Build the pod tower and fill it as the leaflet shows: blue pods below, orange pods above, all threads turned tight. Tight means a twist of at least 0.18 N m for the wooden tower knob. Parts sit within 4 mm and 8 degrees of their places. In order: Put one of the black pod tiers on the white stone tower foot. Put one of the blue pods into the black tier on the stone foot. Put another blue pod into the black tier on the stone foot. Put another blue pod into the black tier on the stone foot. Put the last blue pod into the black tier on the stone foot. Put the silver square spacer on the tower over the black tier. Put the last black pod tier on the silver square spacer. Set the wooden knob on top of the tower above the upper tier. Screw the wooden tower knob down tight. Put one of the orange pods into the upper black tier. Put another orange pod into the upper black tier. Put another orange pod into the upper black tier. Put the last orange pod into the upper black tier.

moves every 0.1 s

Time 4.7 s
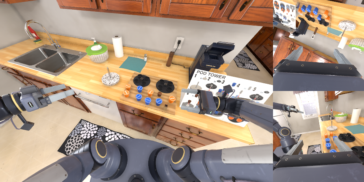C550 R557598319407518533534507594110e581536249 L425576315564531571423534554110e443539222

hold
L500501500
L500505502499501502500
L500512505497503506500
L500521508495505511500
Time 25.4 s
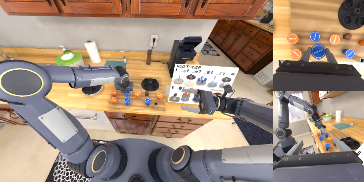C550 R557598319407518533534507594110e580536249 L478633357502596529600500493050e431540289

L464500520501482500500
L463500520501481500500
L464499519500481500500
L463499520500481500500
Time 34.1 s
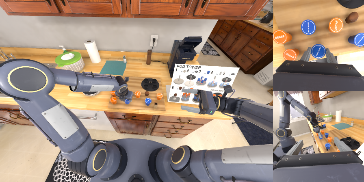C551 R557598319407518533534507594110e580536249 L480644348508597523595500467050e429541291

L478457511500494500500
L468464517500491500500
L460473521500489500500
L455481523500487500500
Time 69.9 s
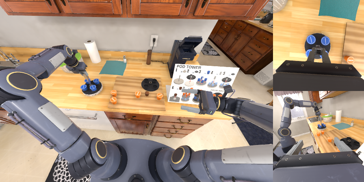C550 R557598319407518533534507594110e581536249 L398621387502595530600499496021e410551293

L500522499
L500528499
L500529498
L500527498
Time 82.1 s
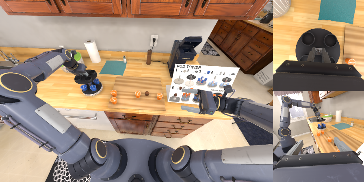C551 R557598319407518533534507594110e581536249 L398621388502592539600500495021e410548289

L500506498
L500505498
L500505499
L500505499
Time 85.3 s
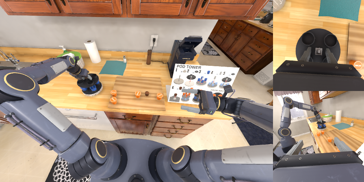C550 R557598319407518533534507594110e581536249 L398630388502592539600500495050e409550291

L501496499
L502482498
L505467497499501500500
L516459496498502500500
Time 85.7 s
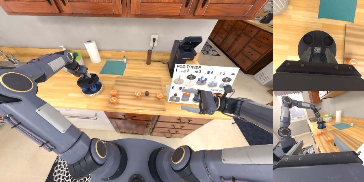C550 R557598319407518533534507594110e581536249 L399622387503592539600500494050e410549290

L528462494497503501500
L542475492497505502500
L550492490496507502500
L555506490495507502500
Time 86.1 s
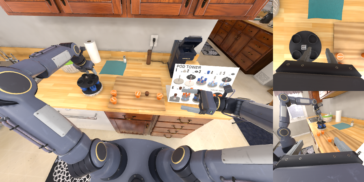C550 R557598319407518533534507594110e580536249 L417614384503594534599501486050e415545287

L555512491495507501500
L555514490495507501500
L554514490495507502500
L554514490495507502500
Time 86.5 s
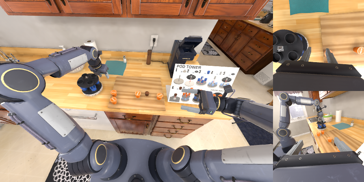C550 R557598319407518533534507594110e580536249 L440620381504596526597503476050e420544290

L554514490495507501500
L554514489495507501500
L553513489495507501500
L553513490495507502500
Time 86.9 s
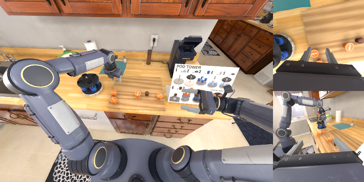C550 R557598319407518533534507594110e580536249 L463626377504598519594503466050e426545297

L554514490495507502500e520509524
L553514490495507501500
L553514490495507501500
L554513490495507501500
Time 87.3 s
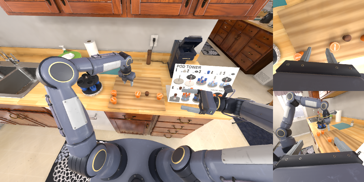C551 R557598319407518533534507594110e580536249 L485632373503599511590502457050e436549307

L553513490495506502500
L554514490495507502500
L552514490496507501500
L551514490496507501500
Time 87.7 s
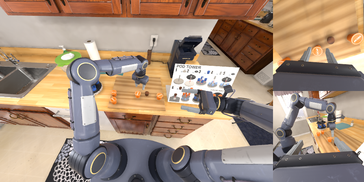C551 R557598319407518533534507594110e580536249 L507638370501600504586501448050e450555316

L546516491496506501500
L533522494497504501500
L517524496498502500500
L505515498
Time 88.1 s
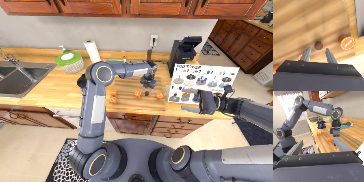C551 R557598319407518533534507594110e580536249 L519647368499600499583500444050e461562321

hold
hold
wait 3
L498499500
hold
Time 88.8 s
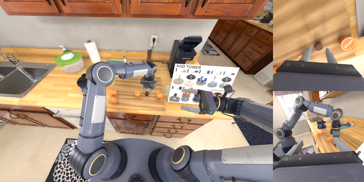C551 R557598319407518533534507594110e580536249 L520647368500600499583500444050e462562322

hold
hold
L500509500
L500518501
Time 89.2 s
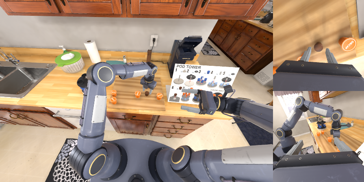C550 R557598319407518533534507594110e580536249 L520650368500600499583500444050e462563322

L500522501e502512509
L500518500
L500510499
hold
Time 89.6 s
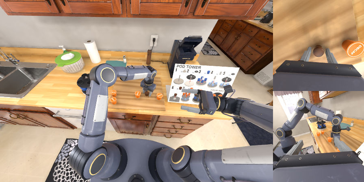C551 R557598319407518533534507594110e580536249 L520656369500600499583500444050e463566325

hold
hold
L499499499500500500480
hold
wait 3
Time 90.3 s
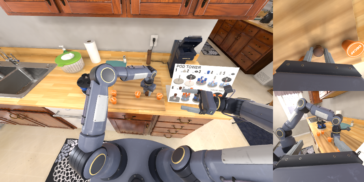C551 R557598319407518533534507594110e580536249 L520656369500600499583500444035e463566325

hold
hold
L499499499501500500495
L497490500
L494474500500498500500
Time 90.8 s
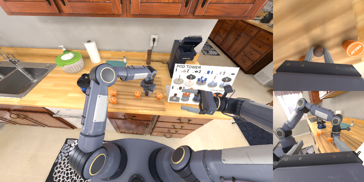C551 R557598319407518533534507594110e580536249 L520655369500600500583500444034e463566324

L485464502500494500500
L470464506500488500500
L458471509500484500500
L453480510499482500500
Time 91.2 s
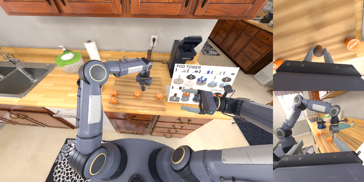C551 R557598319407518533534507594110e580536249 L509641371500600500590500457034e455559319

L450486510499480500500
L451488510500481500500
L451487510500481500500
L452487510500481500500
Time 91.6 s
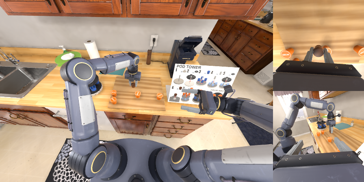C551 R557598319407518533534507594110e580536249 L492636375500600500598500480034e445554315

L451487511500480500500
L451488511500480500500e479497493
L450487511500480500500e480499494
L451487510500481500500
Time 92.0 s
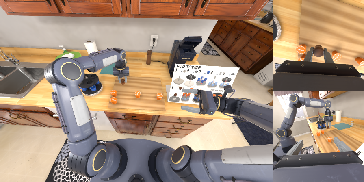C551 R557598319407518533534507594110e580536249 L469630380501600499599499513034e436552312

L451487510500481501500
L452488510500481501500
L451487510500480500500
L451487510500480500500
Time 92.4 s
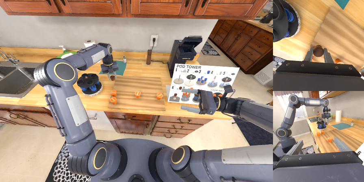C551 R557598319407518533534507594110e580536249 L448625385500600499591500540034e431552310

L452488510500481500500
L451488510500480500500
L451487511500480500500
L452487510500481500500
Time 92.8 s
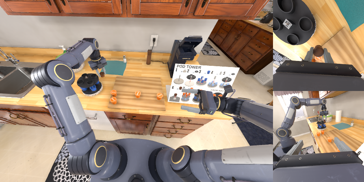C551 R557598319407518533534507594110e580536249 L428620389501600499576500565034e427555311

L452487510500481501500
L453488510501481501500
L458489509501483500500
L464491507500486500500
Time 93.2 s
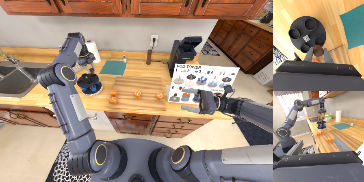C551 R557598319407518533534507594110e580536249 L409615394501600500556500583034e423562317

L476494504500490500500
L489497501
L498498499
hold
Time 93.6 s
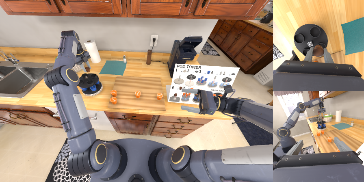C551 R557598319407518533534507594110e580536249 L402614395501600500549500587034e422567320

hold
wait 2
L502500499
hold
L501499499
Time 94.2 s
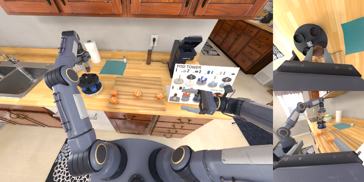C551 R557598319407518533534507594110e580536249 L403614395501600500549500587034e422567320

hold
hold
L494498488
L489498478
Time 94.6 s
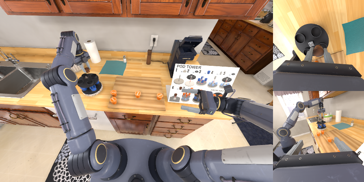C551 R557598319407518533534507594110e580536248 L401614392501600500549500587034e421565318

L487503476
L490510482
L495514490
L498514496
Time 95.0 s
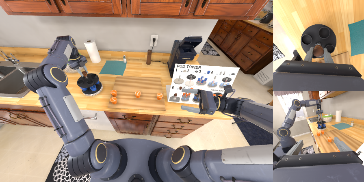C551 R557598319407518533534507594110e580536249 L398618386501600500549500587034e418559311

L500511499500500501500
L500507499
L501505499
L501507499
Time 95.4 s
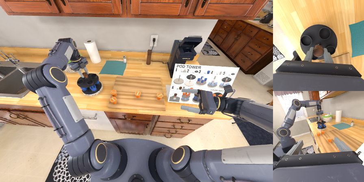C550 R557598319407518533534507594110e580536249 L398620387500600501549500587034e418558311

L500508499
L500509499
L501508500
hold
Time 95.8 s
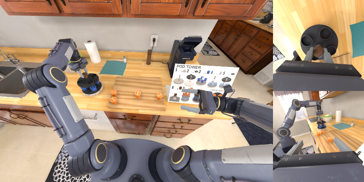C550 R557598319407518533534507594110e580536249 L397621386500600500549500587034e418559311

hold
L501501501
L502496501
L502495501
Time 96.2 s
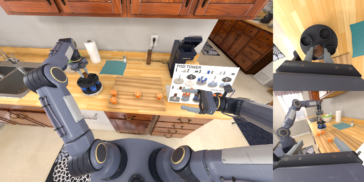C551 R557598319407518533534507594110e581536249 L398620386500600500549500587034e418559311

hold
hold
hold
hold
hold
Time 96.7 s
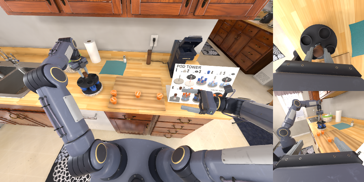C551 R557598319407518533534507594110e580536249 L398620386500600500549500587034e418559311

L499500499497500502500
L498500498495500505500
L499500499494500507500
L499499499494499507500
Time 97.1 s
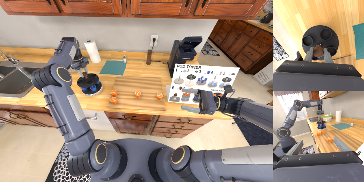C551 R557598319407518533534507594110e580536249 L397620386493599493548510587034e420561314

hold
hold
L500499498
hold
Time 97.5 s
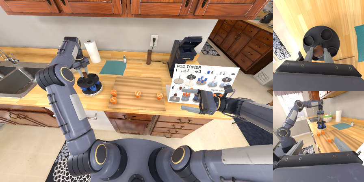C551 R557598319407518533534507594110e580536249 L397620386491599490547513587034e421562316

hold
L501500499
hold
L501501498
hold
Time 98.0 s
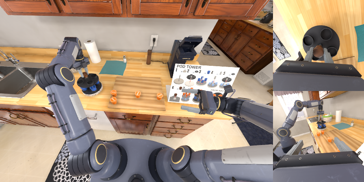C551 R557598319407518533534507594110e580536249 L397620386491599491547513587034e421562315

L500501499
L500502499
L500503499
L500499499
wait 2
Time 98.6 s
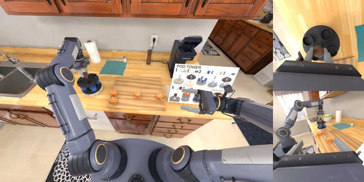C551 R557598319407518533534507594110e580536249 L398620386491599491547513587034e422562315

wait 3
L500500499500500500490
L500501499
L500502499
L500504499
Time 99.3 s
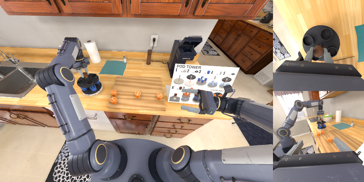C550 R557598319407518533534507594110e580536249 L397620386491599491547512587034e421562315

hold
hold
L500503499
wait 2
L500503498
L499503498
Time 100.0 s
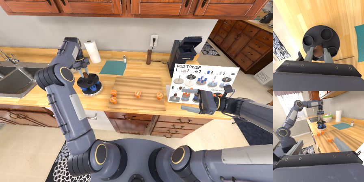C550 R557598319407518533534507594110e580536249 L397620386491599491547512587034e421562315

L499503499
hold
L499504500
L500503500
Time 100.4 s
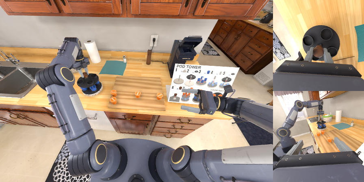C550 R557598319407518533534507594110e580536249 L397620386491599491547513587034e421562316

hold
L501503500
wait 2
L502503498
hold
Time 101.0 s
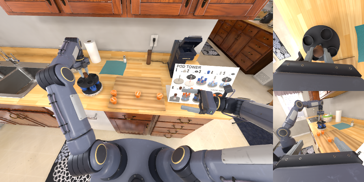C550 R557598319407518533534507594110e580536249 L398621386491599491547513587034e422562316

L500501498
L499501499
hold
L500502499
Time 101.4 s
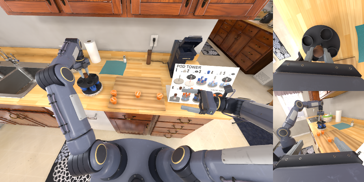C551 R557598319407518533534507594110e580536249 L398622386491599490547513587034e421562316

L500502499
L500503499
L500503498
L500504499
